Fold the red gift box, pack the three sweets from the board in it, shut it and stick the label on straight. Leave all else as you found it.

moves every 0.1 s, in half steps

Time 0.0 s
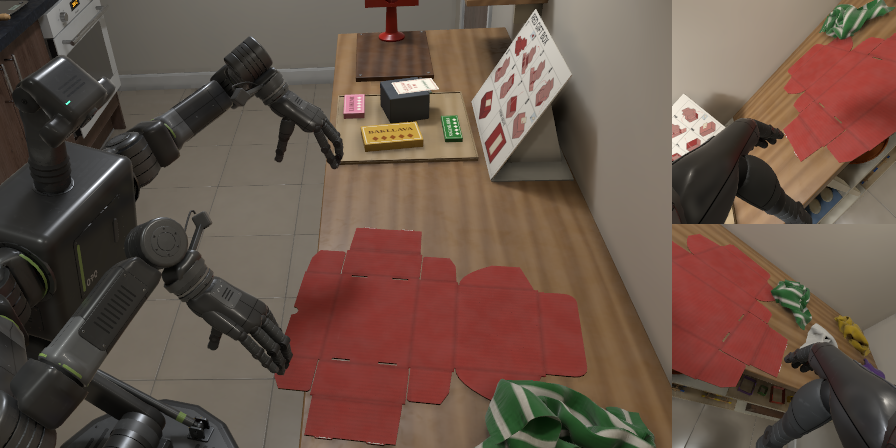C535 R459683441500600500596500473096t515488623i521606624m504606625r487607622l472604602e393660384 L478668555500600500404500527096t515512623i521394624m504394625r487393622l472396602e436657629

R498498499 L498498499
R497492501 L496492500
R496480500e500492504 L496478500e505496496
R495462502499500497500e496478507 L495462502499500497500e507486492
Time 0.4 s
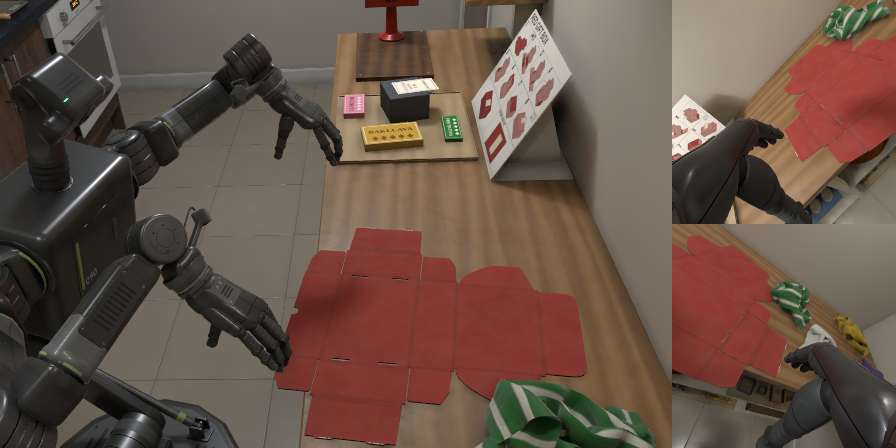C535 R458680440500600500596500473096t515488623i521606624m504606625r487607622l472604602e393659385 L478665555500600500404500527096t515512623i521394624m504394625r487393622l472396602e436657628

R496448500e492462507 L495450502e504474489
R496444500e495460509 L495446502e508470486
R498446499e495460509 L498446499e508468486
R500452500e493460508 L499452497e504466489
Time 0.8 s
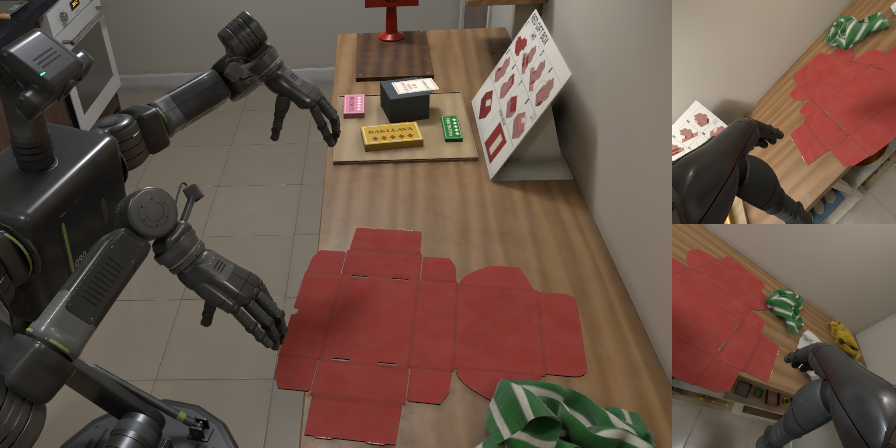C535 R458670441501600500596499473096t515488623i521606624m504606625r487607622l472604602e392651386 L477655555501600500404501527096t515512623i521394624m504394625r487393622l472396602e437651626

R498458499e492458507 L498456499e499464493
R497464501e493464505 L498462499e498470495
R497464501e493466505 L498462499e498470495
R498458499e493460505 L498458499e498466492
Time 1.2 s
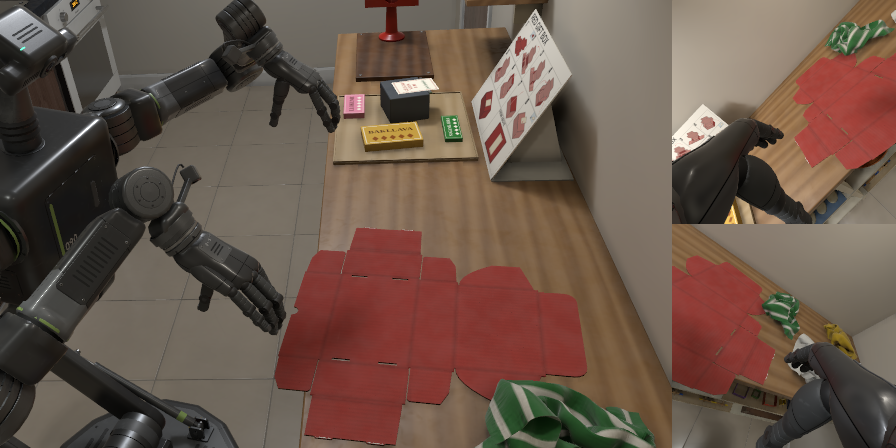C535 R458663441501600500596499473096t515488623i521606624m504606625r487607622l472604602e390644388 L478648555501600500404501527096t515512623i521394624m504394625r487393622l472396602e437645624

R498456499e493458505 L498456499e499466493
R498462499e495464504 L498462499e500472491
R498462499e495464504 L500462500e500472491
R501462498500500500500e494462503 L500464500e500474491
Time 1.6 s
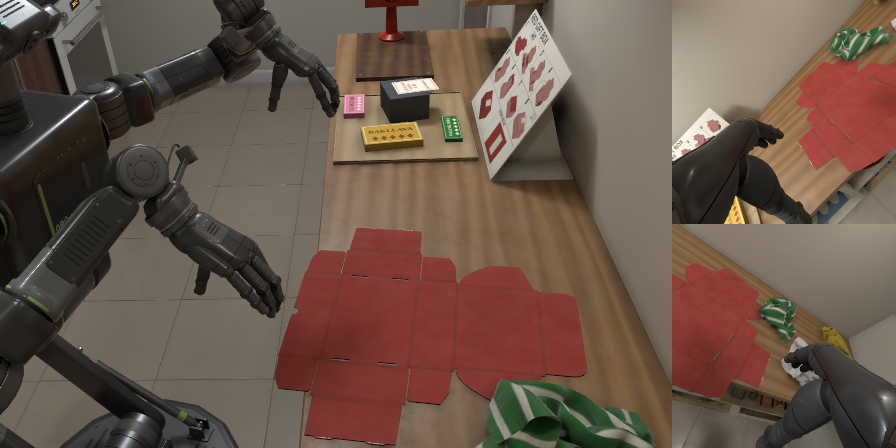C535 R458654441501600500596499473096t515488623i521606624m504606625r487607622l472604602e389636389 L478639555501600500404501527096t515512623i521394624m504394625r487393622l472396602e437638623

R501474498e494468503 L500474500502500501500e499478493
R498490499502500501500 L499488497e505494491
R498498499
hold
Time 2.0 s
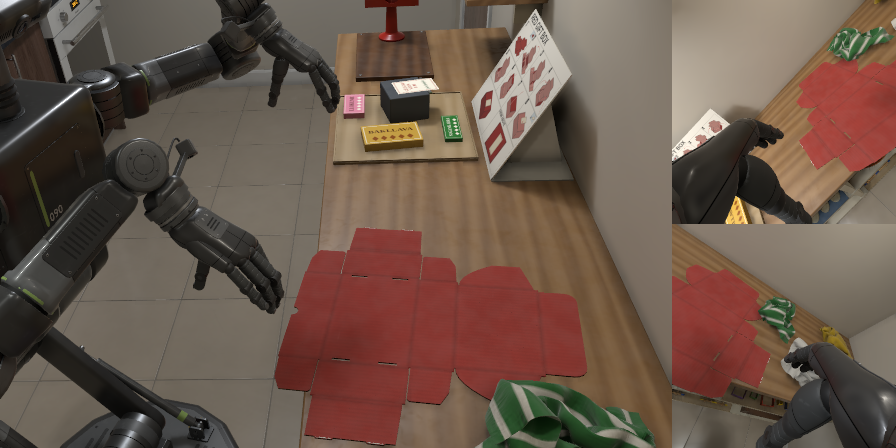C535 R458653440500600500596500473096t515488623i521606624m504606625r487607622l472604602e388632389 L478637555500600500404500527096t515512623i521394624m504394625r487393622l472396602e438636622

hold
hold
hold
B501501504
B504505516
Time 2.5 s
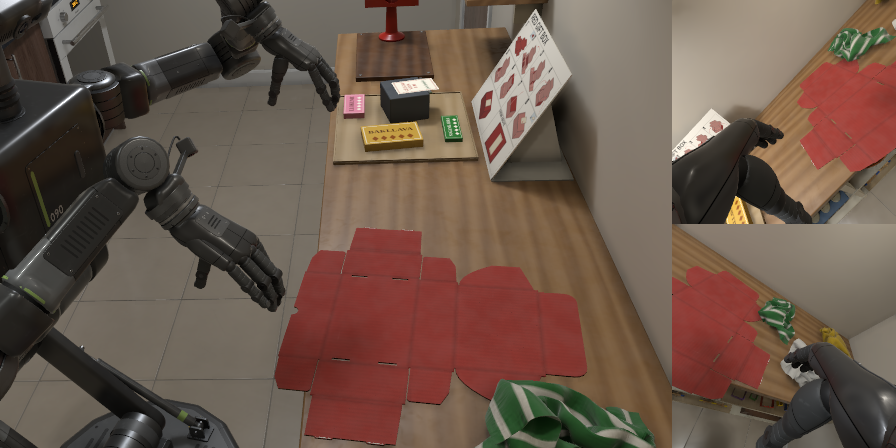C535 R459652441500600501596500474096t515488623i521606624m504606625r487607622l472604602e389632389 L478637555500600500404500526096t515512623i521394624m504394625r487393622l472396602e438636622

B508511534
B512518551
B515521561
B516522563
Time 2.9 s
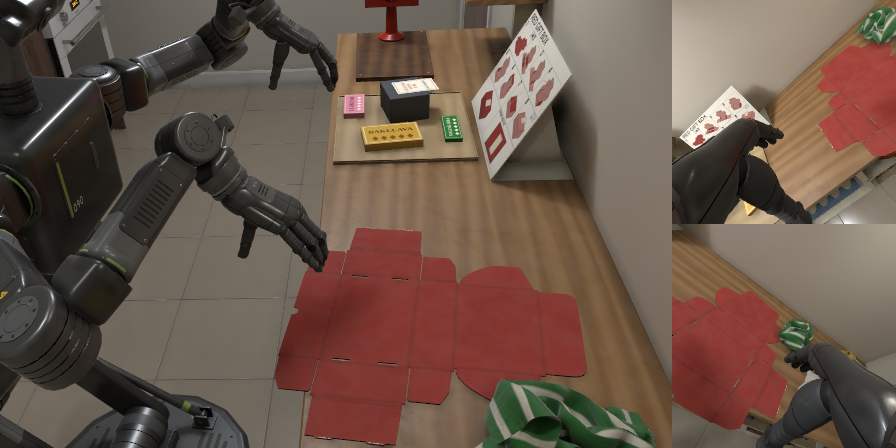C535 R476652463500600501599500488096t515488623i521606624m504606625r487607622l472604602e410632399 L477637579500600501401500511096t515512623i521394624m504394625r487393622l472396602e429636636

B514520558
B510515545
B506509528
hold
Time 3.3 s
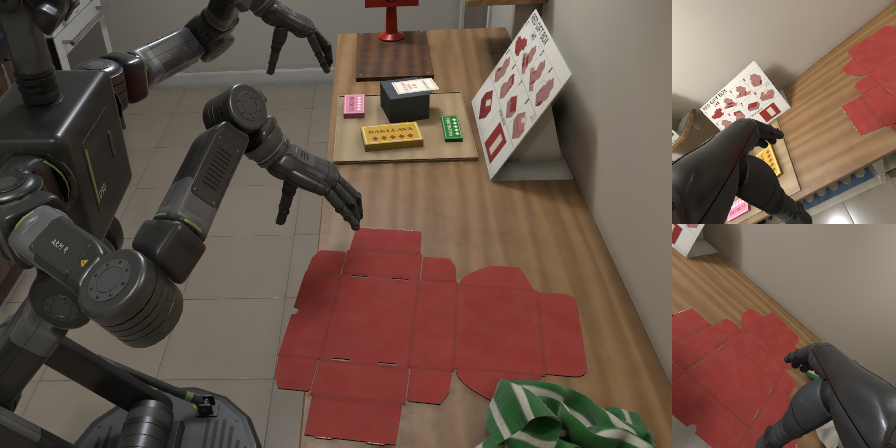C535 R486652482500600500600500500096t515488623i521606624m504606625r487607622l472604602e431632412 L475637598500600500400500500096t515512623i521394624m504394625r487393622l472396602e418636650

R495498493500500500500 L495494493500500500500
hold
L500500500
R501498503
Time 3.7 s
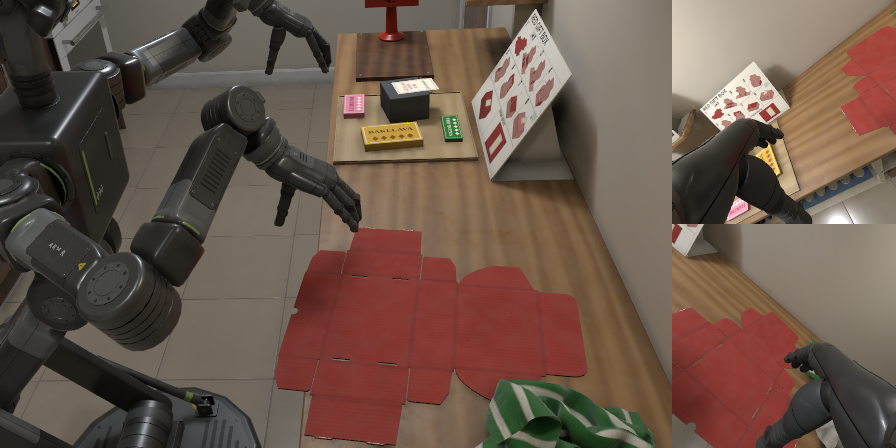C535 R486652481500600500600500500096t515488623i521606624m504606625r487607622l472604602e432632413 L474637596500600500400500500096t515512623i521394624m504394625r487393622l472396602e418636650

hold
hold
L496496498
hold
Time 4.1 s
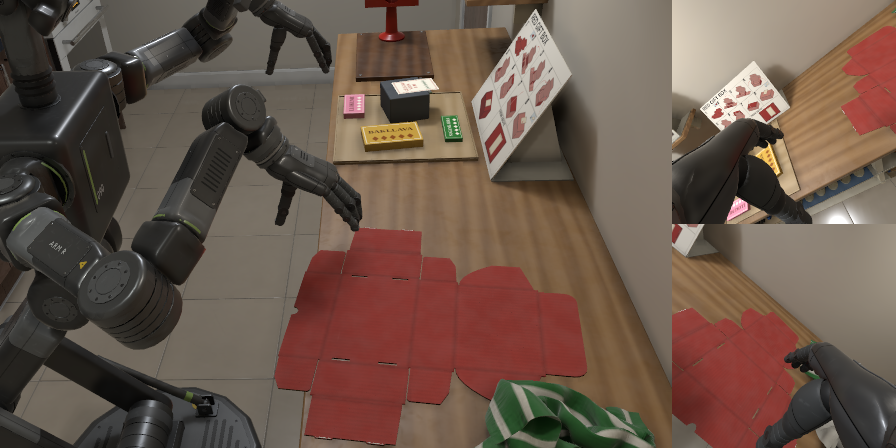C535 R486652481500600500600500500096t515488623i521606624m504606625r487607622l472604602e432632413 L474637597500600500400500500096t515512623i521394624m504394625r487393622l472396602e418636650

hold
L498498499
L502498496
L514502492
L533506481498502499500
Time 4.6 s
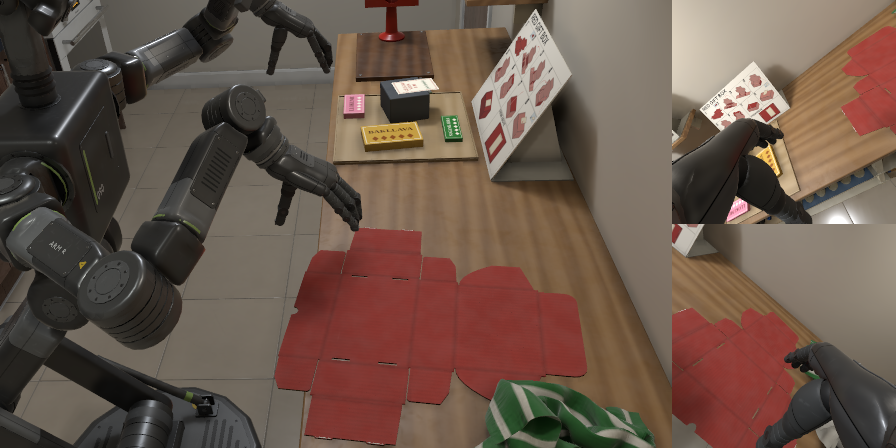C535 R486652481500600500600500500096t515488623i521606624m504606625r487607622l472604602e432632413 L476637596500600500400500500096t515512623i521394624m504394625r487393622l472396602e419636649

L554512472497504501500e541518470
L569520460496506500500e557528454
L582530449497506501500e562534445
L591544438496506503500e567536432
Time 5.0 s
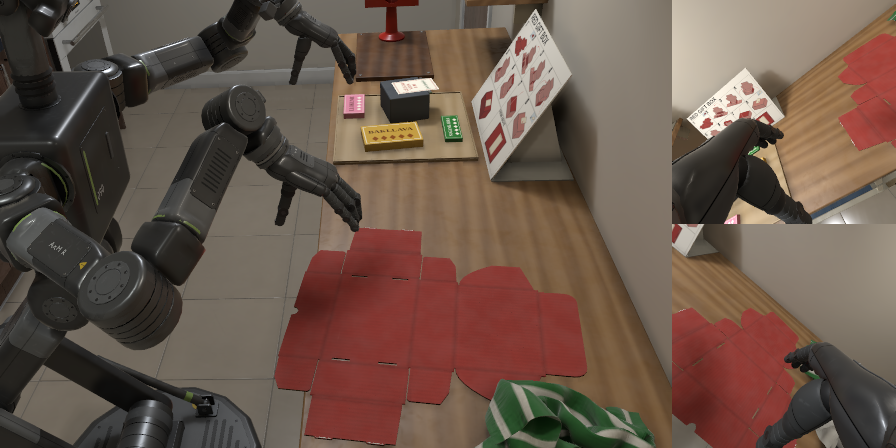C535 R486652481500600500600500500096t515488623i521606624m504606625r487607622l472604602e432632413 L487640590499600497400499503096t515512623i521394624m504394625r487393622l472396602e429641641

L595556426498506504500e565544422
L592574418502506505500e566548408
L588584409504506505500e559554400
L577596405505506507500e548560394
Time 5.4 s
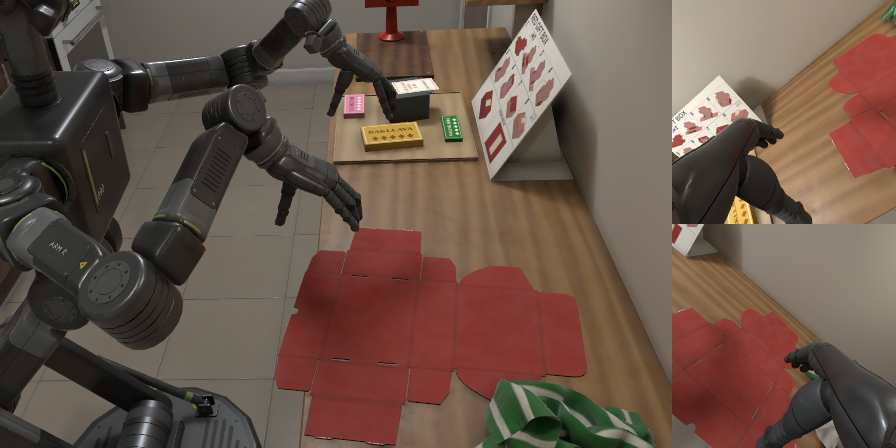C535 R486652481500600500600500500096t515488623i521606624m504606625r487607622l472604602e432632413 L506653575495600497400495508096t515512623i521394624m504394625r487393622l472396602e442650623

L561600404507508508500e537556395
L545602404510508507500e526552398
L530596412511508506500e518548405
L517586418509508505500e510542414
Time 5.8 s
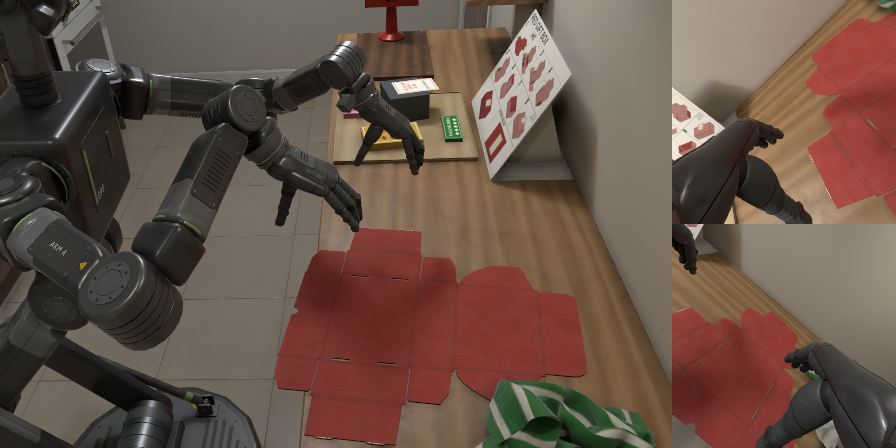C535 R486652481500600500600500500096t515488623i521606624m504606625r487607622l472604602e432632413 L518676554487599504402487513096t515512623i521394624m504394625r487393622l472396602e449661602

L509572434509506505500e504534429
L503556449507506504500e500524445
L499536468505504503500e499516463
L497514485
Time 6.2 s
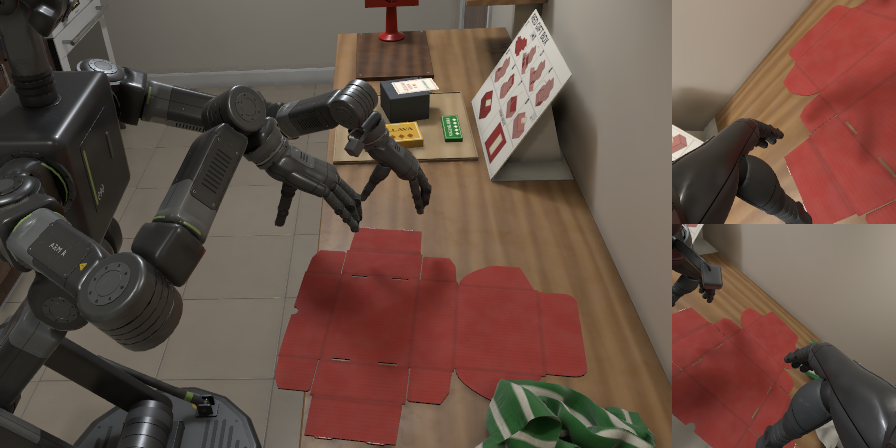C535 R486652480500600500600500500096t515488623i521606624m504606625r487607622l472604602e432632413 L520688543484598510403482517096t515512623i521394624m504394625r487393622l472396602e449666591

hold
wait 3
L499498502
hold
hold
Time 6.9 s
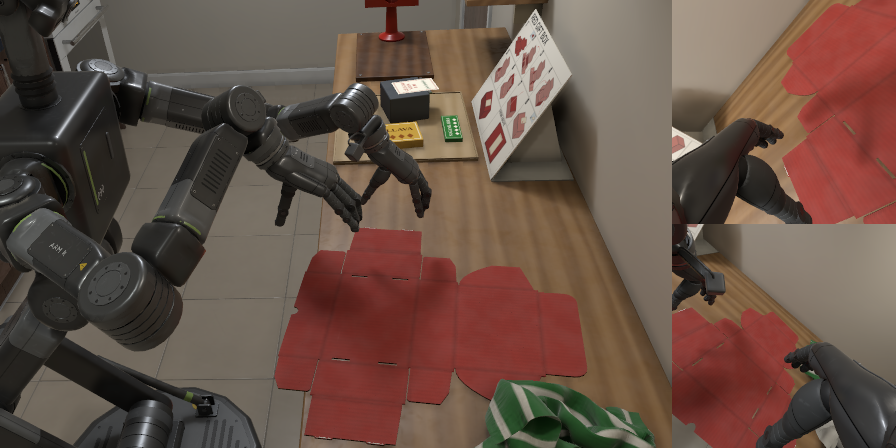C535 R486652480500600500600500500096t515488623i521606624m504606625r487607622l472604602e432632413 L520689542484598510403482516096t515512623i521394624m504394625r487393622l472396602e449666590

R495500504502500501500
R493502508505502503500
R491506513510502507500
R488508518515504510500e500504500
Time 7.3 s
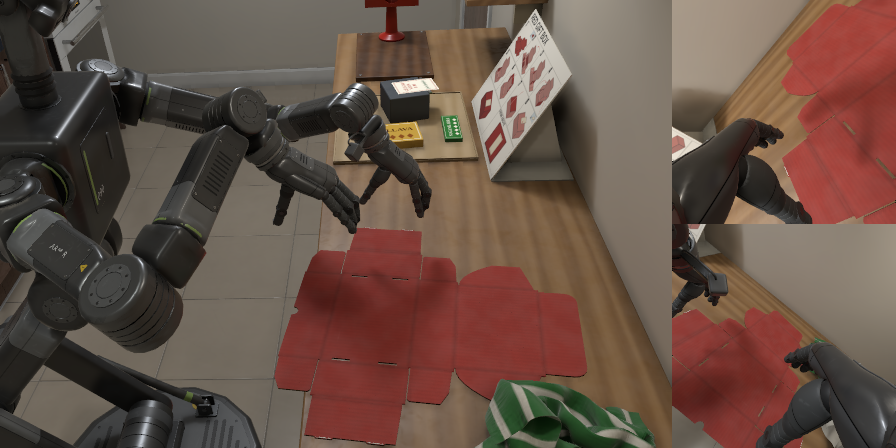C535 R485653482496600505600504499096t515488623i521606624m504606625r487607622l472604602e432633413 L520689542484598510403482517096t515512623i521394624m504394625r487393622l472396602e449666590

R485510524520504513500e498502499
R483512527523506517500e497506496
R479514530527508522500e496504495
R476512535532510524500e496508495
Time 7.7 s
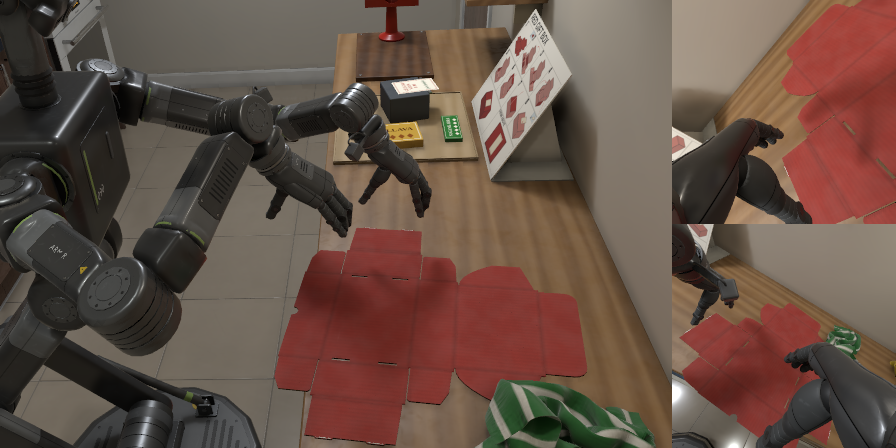C535 R481656487486597519599515496096t515488623i521606624m504606625r487607622l472604602e431633412 L520689542484598510403482517096t515512623i521394624m504394625r487393622l472396602e449666590

R472510539537514529500e496510495
R467508544538516534500e497514496
R466502545543520539500e496512495
R467496548545522543500e496516495
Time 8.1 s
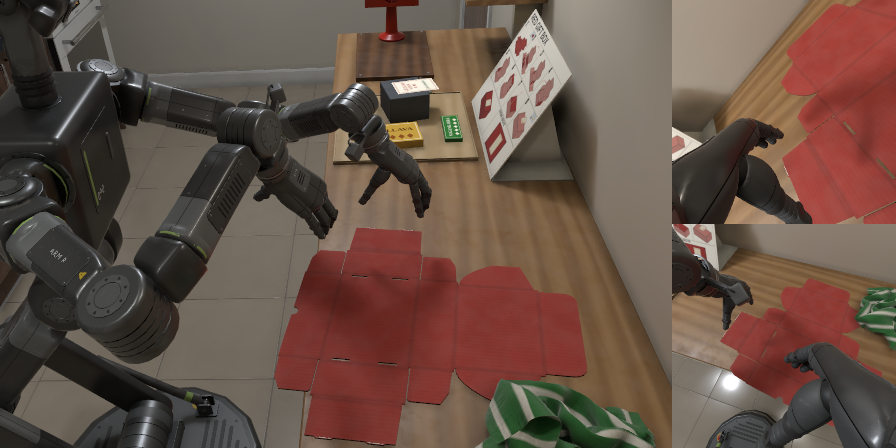C535 R474657498467580551590543492096t515488623i521606624m504606625r487607622l472604602e430636411 L520689542484598510403482517096t515512623i521394624m504394625r487393622l472396602e449666590

R467490548547524548500e494514494
R467480548548528554500e494516494
R471470546549532561500e492514493
R477462542551534566500e492516493
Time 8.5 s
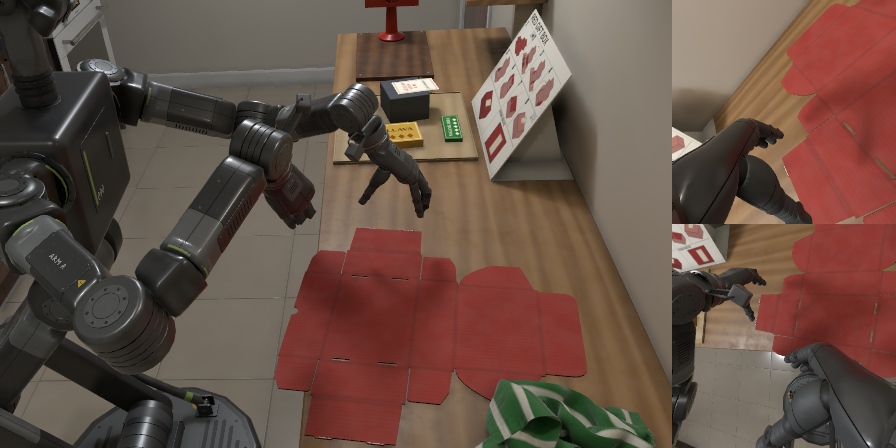C535 R468651508456541580565576497096t515488623i521606624m504606625r487607622l472604602e429639410 L520689542484598510403482517096t515512623i521394624m504394625r487393622l472396602e449666590

R484452537549536572500e490514493
R492448532550538580500e490518493
R505438525551538587500e490518493
R517436514551538591500e489520492
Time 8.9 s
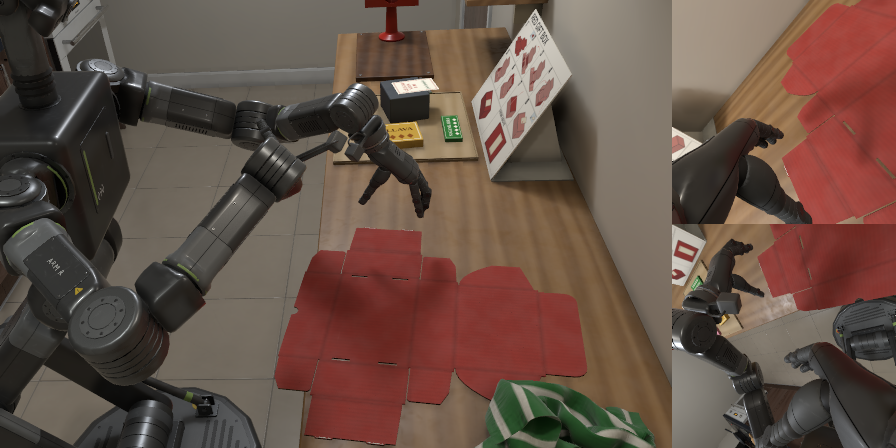C535 R467640514469494595522597513096t515488623i521606624m504606625r487607622l472604602e427642408 L520689542484598510403482516096t515512623i521394624m504394625r487393622l472396602e449666590

R532434504549538597500e489518492
R544436494548536604500e487518491
R557442483550534609500e489520494
R569450469552532615500e486520492
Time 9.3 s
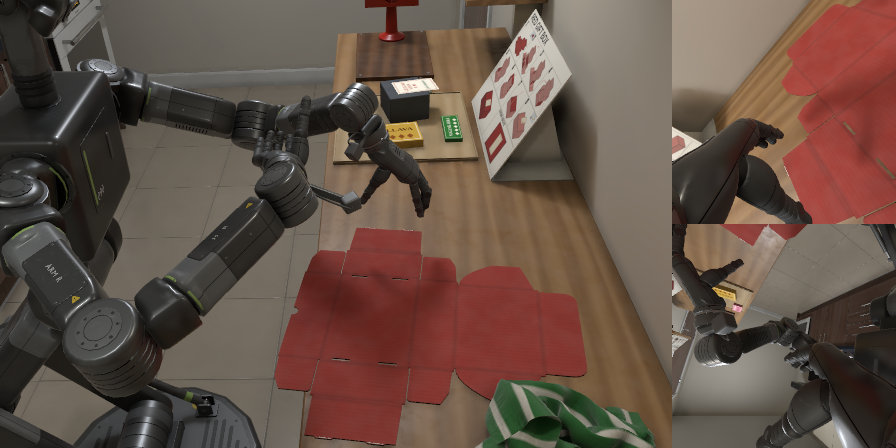C535 R480625512521452585457573552096t515488623i521606624m504606625r487607622l472604602e425645407 L520689542484598510403482517096t515512623i521394624m504394625r487393622l472396602e449666590

R578464458552528617500e486520492
R588474448556524619500e486520492
R600488438559526621500
R614500428561534618500
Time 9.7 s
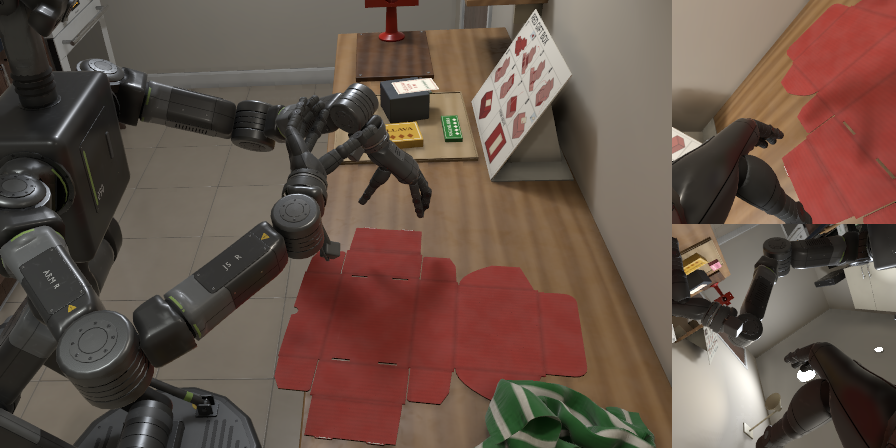C535 R502621499574465558437497578096t515488623i521606624m504606625r487607622l472604602e422649405 L520689542484598510403482517096t515512623i521394624m504394625r487393622l472396602e449666590

R613512427555542600500
R603522431544548578500
R587528436530550562500
R573534437523548554500
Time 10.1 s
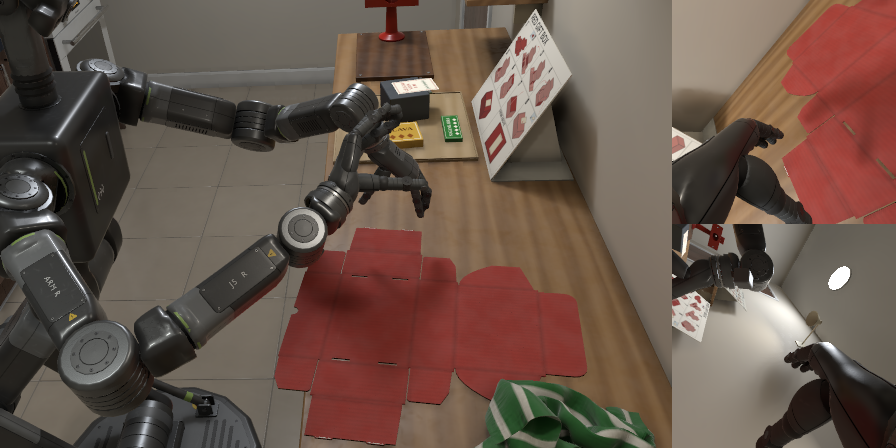C535 R523628484597501524480449583096t515488623i521606624m504606625r487607622l472604602e421653406 L520689542484598510403482517096t515512623i521394624m504394625r487393622l472396602e449666590

R559542434520546552500
R547552434520546552500
R535560435519544553500
R521564436517542552500e502520508
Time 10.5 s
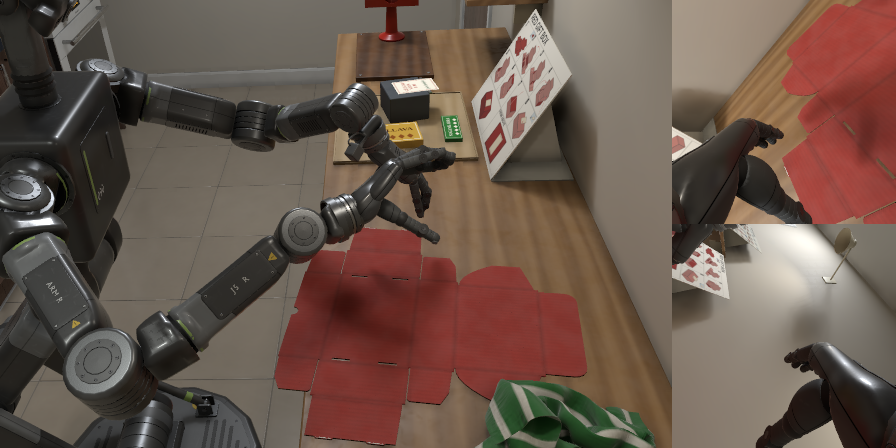C535 R533641469593537497526438574096t515488623i521606624m504606625r487607622l472604602e421657407 L520689542484598510403482516096t515512623i521394624m504394625r487393622l472396602e449666590

R508566439515540552500e502518508
R496572445514538553500e501520507
R487572449515536552500e501518507
R476572453513534551500e501522510
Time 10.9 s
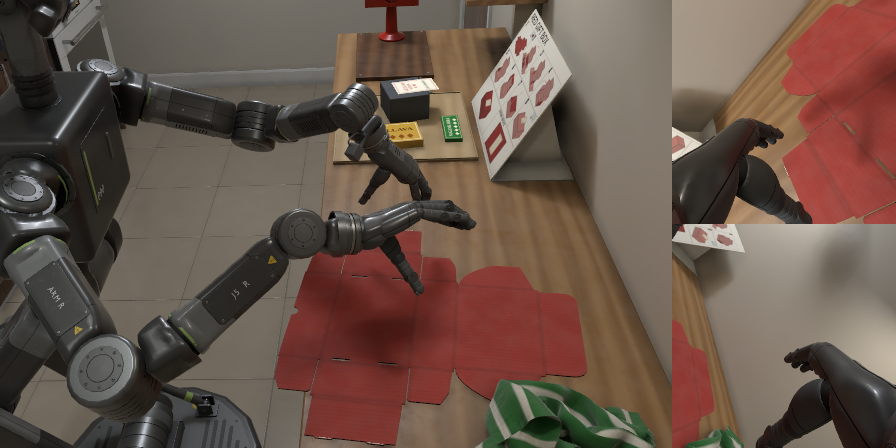C535 R532655458574565483561446558096t515488623i521606624m504606625r487607622l472604602e421660408 L520689542484598510403482517096t515512623i521394624m504394625r487393622l472396602e449666590

R468568455514532549500e501516507
R460568460514532549500e501516507
R456562464511530547500e502514508
R452558471510528544500e503516511
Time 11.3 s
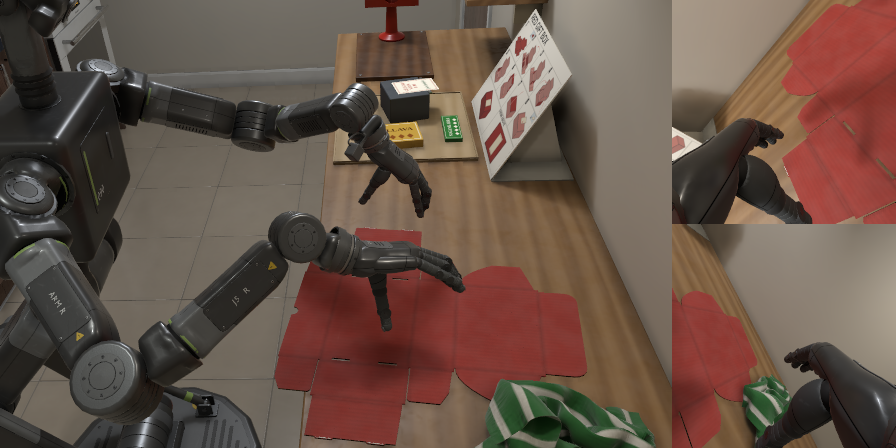C535 R522672448539589478589469535096t515488623i521606624m504606625r487607622l472604602e421664409 L520689542484598510403482517096t515512623i521394624m504394625r487393622l472396602e449666590

R448550474509526541500e502514508
R446544478508524541500e501512507
R447538480507522538500e502512508
R450532484509520534500e502510508
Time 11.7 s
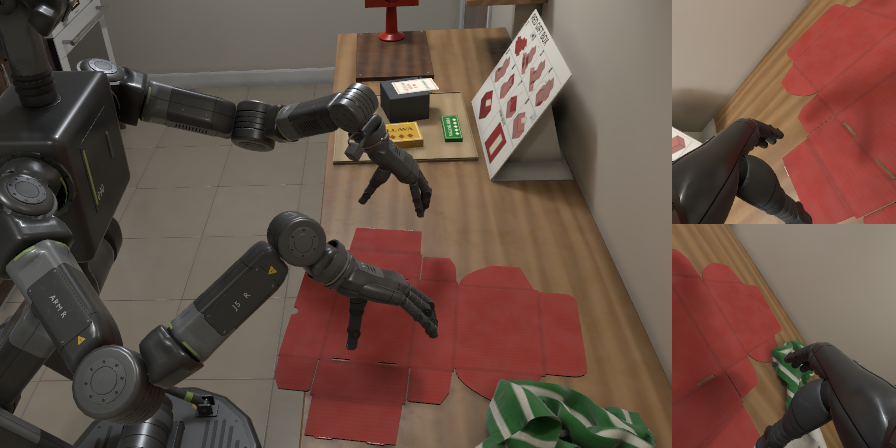C535 R511682443510597480598493518096t515488623i521606624m504606625r487607622l472604602e421666411 L520689542484598510403482517096t515512623i521394624m504394625r487393622l472396602e449666590

R456530485506520531500e503510506
R460522485505522528500e505508507
R467520485507526524500e506508510
R477514480507528520500e506506510
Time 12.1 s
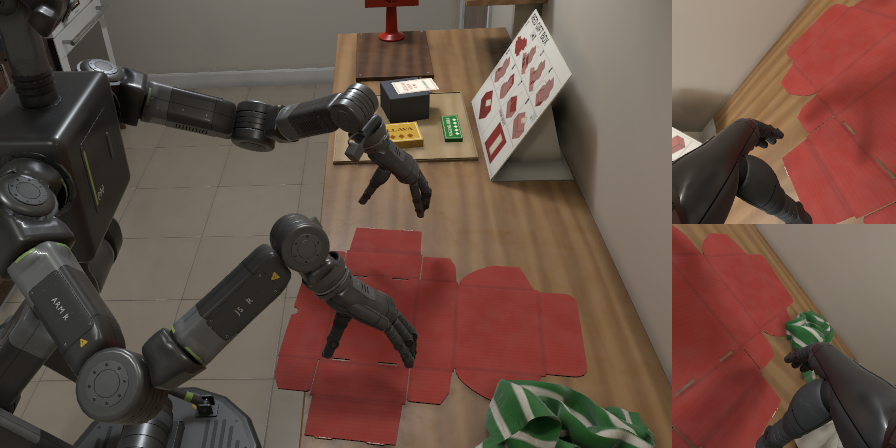C535 R503687440491598484599509504096t515488623i521606624m504606625r487607622l472604602e421668412 L520689542484598510403482517096t515512623i521394624m504394625r487393622l472396602e449666590

R490512481508530515500
R497508485507526508500
R501502489505520503500
R502500492502514501500
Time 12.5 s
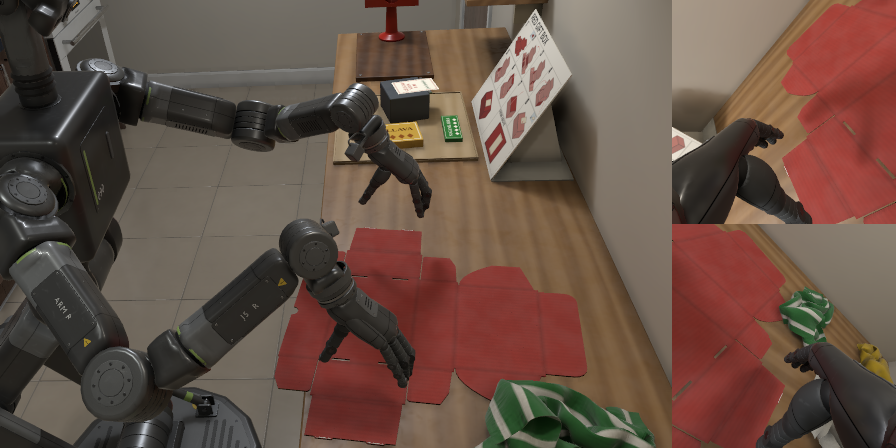C535 R502689437482598492597517486096t515488623i521606624m504606625r487607622l472604602e422669413 L520689542484598510403482517096t515512623i521394624m504394625r487393622l472396602e449666590

R502498496500508500500
R500498500500504500500
hold
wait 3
R496496503
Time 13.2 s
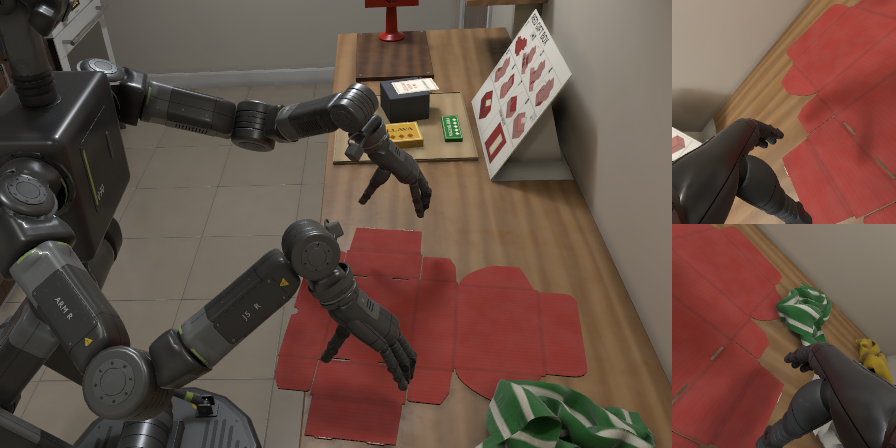C535 R502689436481598493597517483096t515488623i521606624m504606625r487607622l472604602e422669414 L520689542484598510403482517096t515512623i521394624m504394625r487393622l472396602e449666590

R495494504
hold
hold
hold
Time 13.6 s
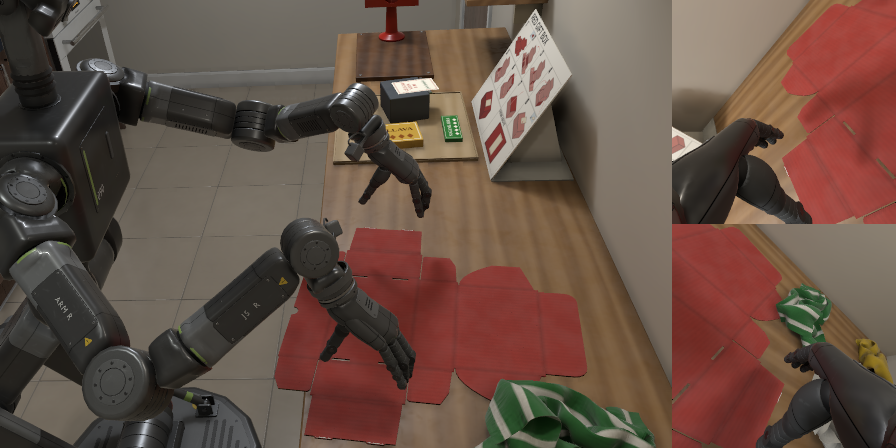C535 R502689437481598493597517483096t515488623i521606624m504606625r487607622l472604602e422669413 L520689542484598510403482517096t515512623i521394624m504394625r487393622l472396602e449666590

R513520500 L511522501
R527544496 L523544499
R535562494499500502500 L531562497
R532556495 L531556497
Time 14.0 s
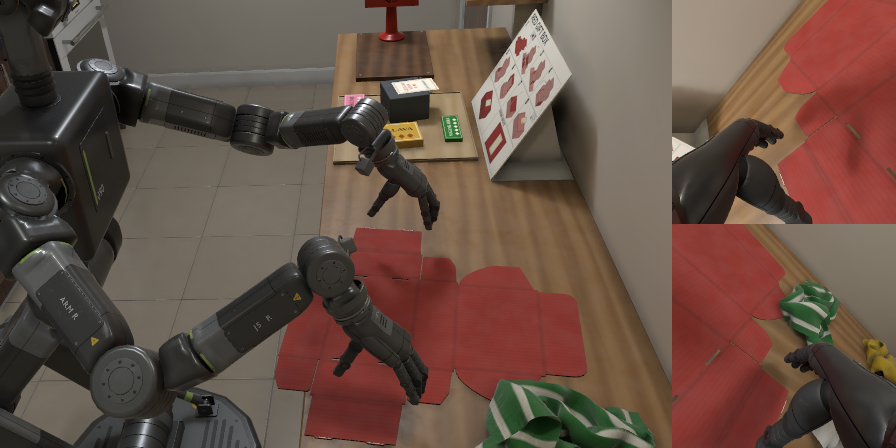C535 R507698435480598493597518483096t515488623i521606624m504606625r487607622l472604602e423671416 L525698541483598510403482517096t515512623i521394624m504394625r487393622l472396602e449667588

R521534500498500499500 L520536497
R506512501
L497496501499502497500
hold
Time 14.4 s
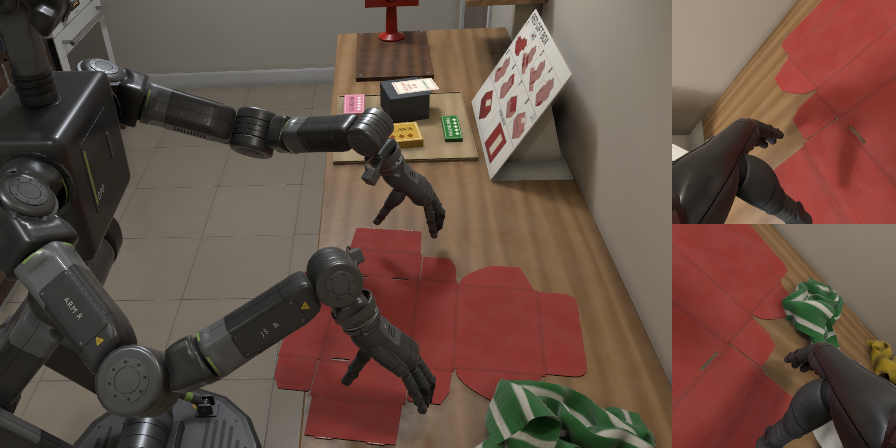C535 R509701435481598492597518483096t515488623i521606624m504606625r487607622l472604602e424672417 L527701541484598510403483517096t515512623i521394624m504394625r487393622l472396602e449668586

hold
R499512502 L499514502
R497528501 L497530501
R496538503 L496540503
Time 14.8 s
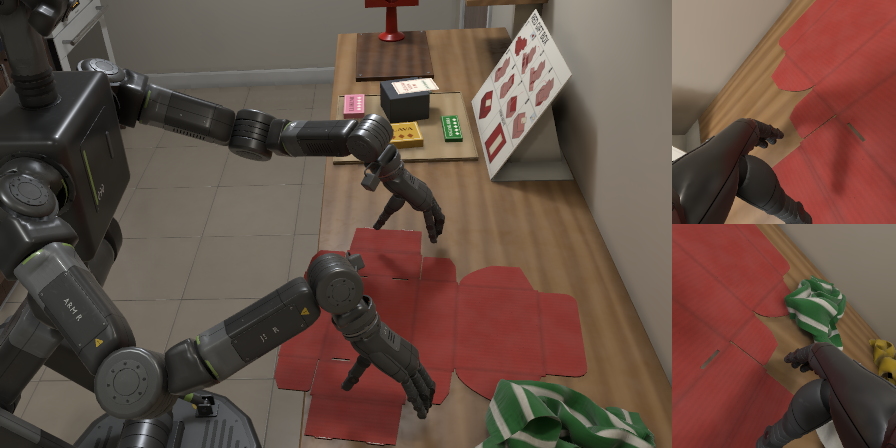C535 R509705435481598492597518483096t515488623i521606624m504606625r487607622l472604602e424674418 L527705541484598510403483517096t515512623i521394624m504394625r487393622l472396602e448669586

R496536503 L497534501
R495530504 L495530502
R494522506 L493524501
R490510510 L488512500
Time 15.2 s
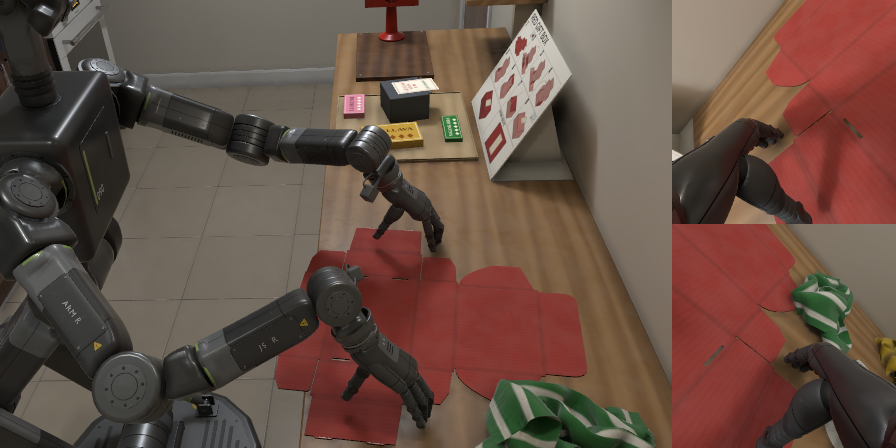C535 R509710435481598492597517483096t515488623i521606624m504606625r487607622l472604602e422676418 L526710541485598510403484517096t515512623i521394624m504394625r487393622l472396602e447672586

R482508516 L479510500
R479506523 L473508499
R474506527m502496501 L469508499
R480504521 L477508501m502506502
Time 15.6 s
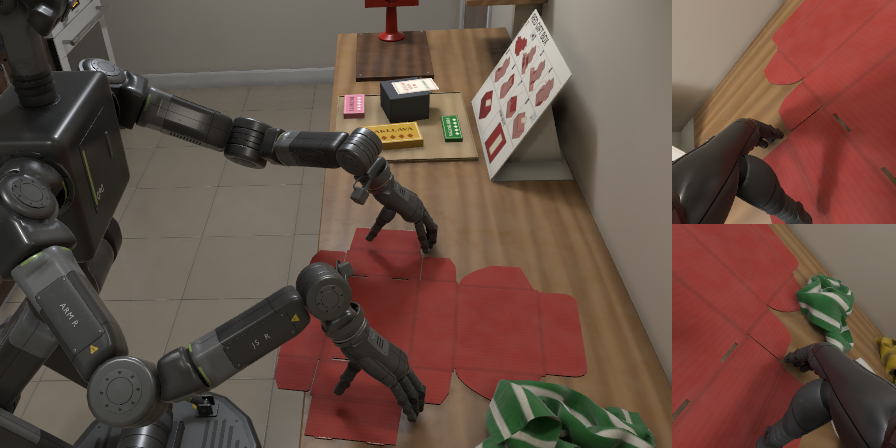C535 R505711439483598492597516483096t515488623i521606624m502610624r487607622l472604602e420678417 L522711540487599510403485517096t515512623i521394624m503388624r487393622l472396602e445675588

Rm503494502 Lm502507502
Lm502509503
Rm503493502 Lm502510503
Lm502511503
Rm502493502 L492508502m502511503 B496500500
R494506503m502493502 Lm502512502 B485500500
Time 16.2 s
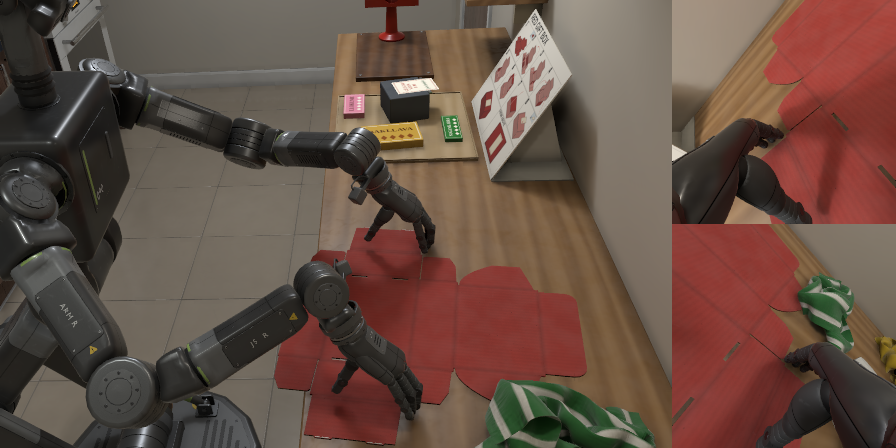C535 R505711440483598492597516483096t515488623i521606624m504608625r487607622l472604602e419678417 L522710540487599510403486517096t515512623i521394624m503390625r487393622l472396602e444676588

Rm502492502 Lm502512502 B474500500
Lm502513502 B471500500
Rm501490502 B481500500
Rm500493502
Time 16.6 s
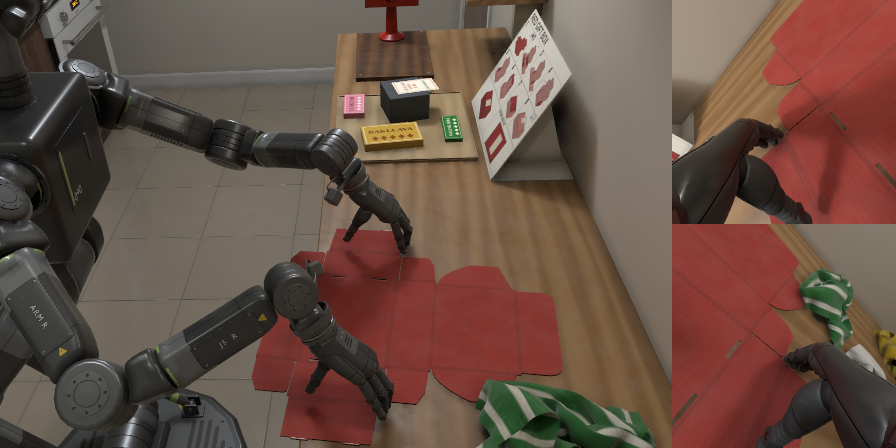C535 R493710440483598492597515483096t515488623i521606624m506603626r487607622l472604602e409678417 L509710540487599510403485517096t515512623i521394624m505400626r487393622l472396602e434676589

Rm499497501 Lm500503501
Lm500500501
Rm499505500 Lm500494501
Rm500511500 Lm499489500
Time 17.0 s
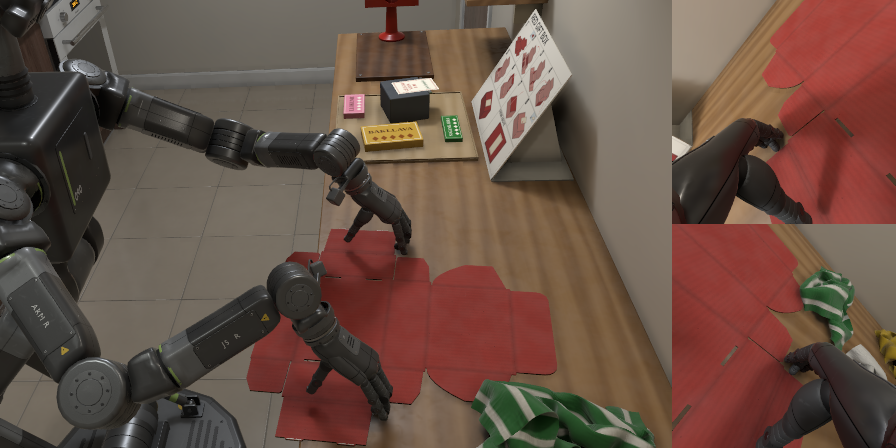C535 R495711440482598492597516483096t515488623i521606624m504593627r487607622l472604602e410678417 L511711540486599510403484518096t515512623i521394624m506409626r487393622l472396602e435675588

Rm500514499 Lm499487500
R499506502m500515498 Lm498484499
Rm500516498 Lm498482499
Rm500514498 Lm498481498
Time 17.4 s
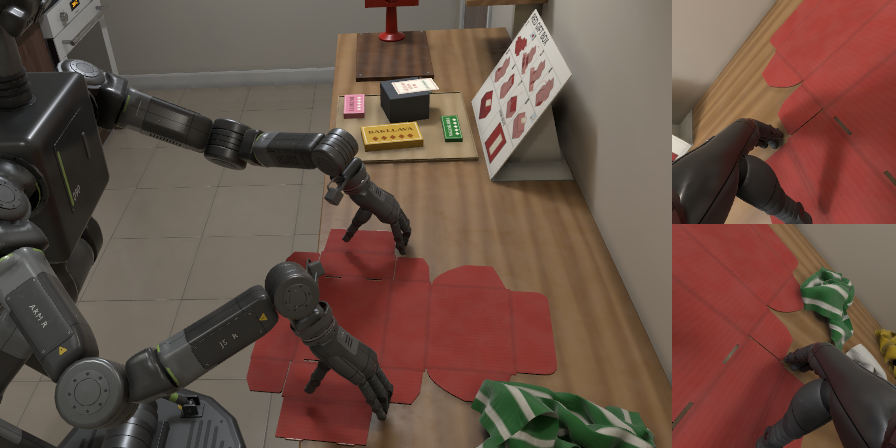C535 R494710440482598492597516483096t515488623i521606624m504603625r487607622l472604602e410678417 L511710540486599510403484518096t515512623i521394624m504402626r487393622l472396602e435676588

Rm500512499 Lm499482498
R501502507500500500500 L498502508499500502500m499485497
R497506526501498503500m500507499 L487506527501496503500
R493510546502494505500 L478510549500494504500
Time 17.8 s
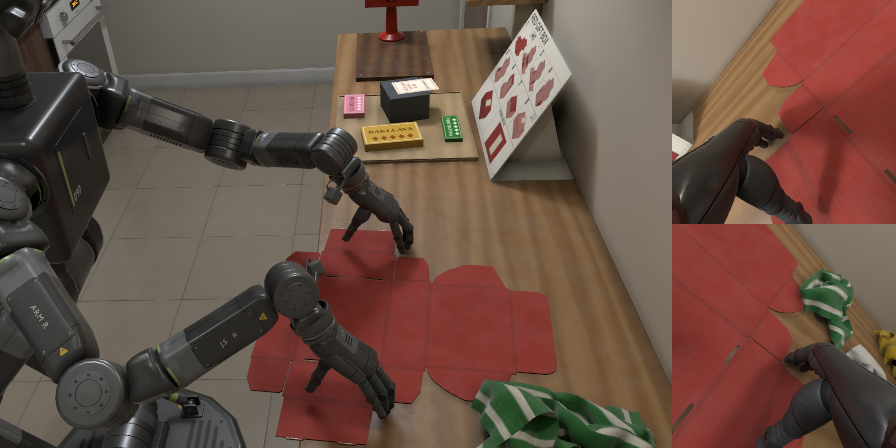C535 R495711441483598492597515483096t515488623i521606624m503613624r487607622l472604602e410678418 L510711541486599510403485517096t515512623i521394624m504384623r487393622l472396602e434677590

R491508563502492505500m502501500 L471508566500492504500m500501501
R492508569502490505500m503496501 L468508571500490504500m500506502
R497506569502488505500m504493502 L466506570502490505500m499509503
R496506566502488505500m504491503 L465506569502490505500m499512504
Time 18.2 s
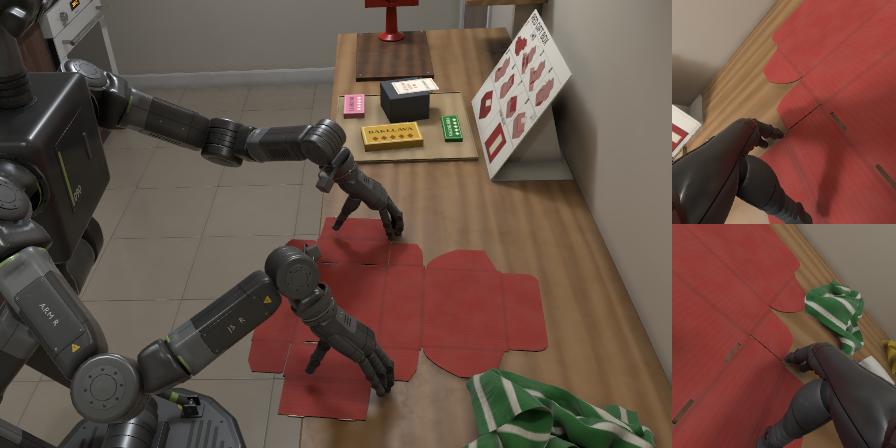C535 R494711453483598491598516488096t515488623i520606624m501615623r487607622l472604602e413680422 L505711553486599508402485512096t515512623i521394624m505381622r487393622l472396602e429681601

R496508566502490505500i501499500m505490503 L465506568502490505500m498514504
R495508568502490505500m505490503 L465508569501490507500m498514504
R494508570502488505500i502499500m505491502 L465508569501490507500m498514503
R494508570502488505500i502500500m505492502 L464510571501488507500m499512502
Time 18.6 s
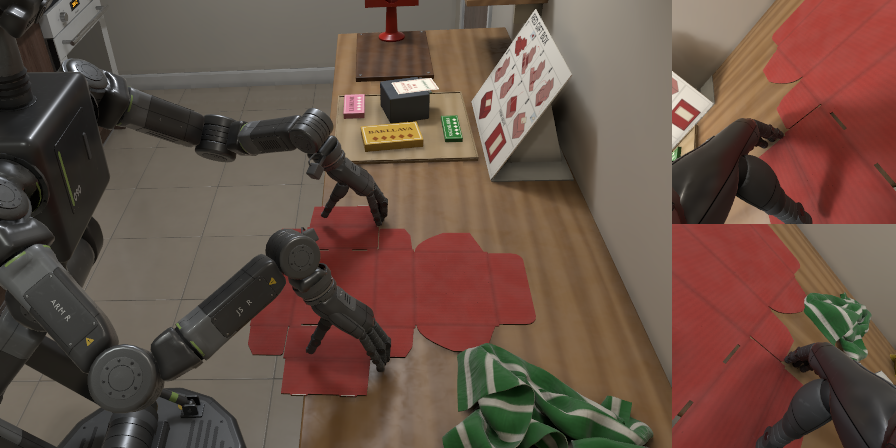C535 R494711465484598490599515494096t515488623i521605624m503607625r487607622l472604602e416682428 L499710566485599507401485506096t515512623i521394624m504391625r487393622l472396602e423683611

R495508568502490505500 L465510569502488505500m499511502
R496508562502490505500 L468510562502490505500
R494510540 L478510540
R495510518i501500500m503499501 Lm498504501
